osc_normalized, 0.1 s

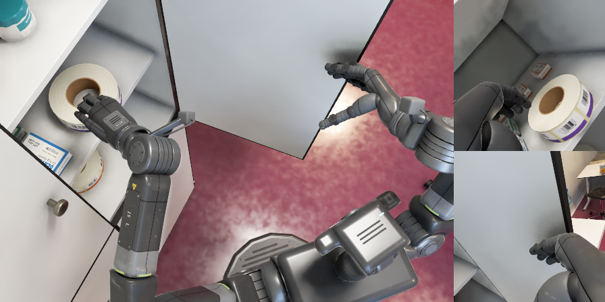R 286 -7 1592, 41 70 -58, 87 -49 1, 96, tips 15 -12 123, 21 106 124, 4 106 125, -13 107 122, -28 104 102. L 425 403 1460, 30 26 -92, -86 -34 -38, 85, tips 15 4 124, 21 -97 126, 4 -97 125, -12 -98 122, -28 -98 106. Camera -9 314 2315, 33 -14 -94, -33 -95 3

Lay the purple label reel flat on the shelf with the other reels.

[0.000, 0.000, 0.000, 0.000, 0.000, 0.000, -1.00, 0.000, 0.000, 0.000, 0.000, 0.000, 0.000, 0.000, 0.000, 0.000, 0.000, 0.000, 0.000, 0.000, 0.000, 0.000, 0.081, 0.035, -0.036, 0.104, 0.033, -0.020, -0.78, 0.000, 0.000, 0.000, 0.000, 0.000, 0.000, 0.000, 0.000, 0.000, 0.000, 0.000, 0.000, 0.000, 0.000, 0.000]
